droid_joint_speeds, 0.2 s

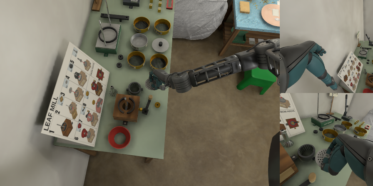R joints -22 49 -11 108 -5 -57 114, 425 -441 68, 36 17 -92, 43 -91 0, 5, tips 18 32 106, 18 60 108, 6 45 63, -10 43 56. L joints 91 13 -35 63 70 -87 7, 650 40 703, 3 -33 -94, -77 60 -23, 96, tips 15 12 123, 21 -106 124, 4 -106 125, -13 -107 122. Torso joints 604. Camera 439 7 1022, 4 -38 -92, -99 -12 1

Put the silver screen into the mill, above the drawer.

[0.30, 0.04, -0.06, 0.35, 0.25, -0.43, -0.33, 1.00, -0.003, 0.005, 0.000, 0.000, -0.005, 0.000, 0.000, 0.000, 0.000, 0.000, 0.000, 0.000, 0.00, 0.00, 0.00, 0.00, 0.00, 0.00, 0.00, 0.00, 0.000, 0.000, 0.000, 0.000, 0.000, 0.000, 0.000, 0.000, 0.000, 0.000, 0.000, 0.000, 0.000]
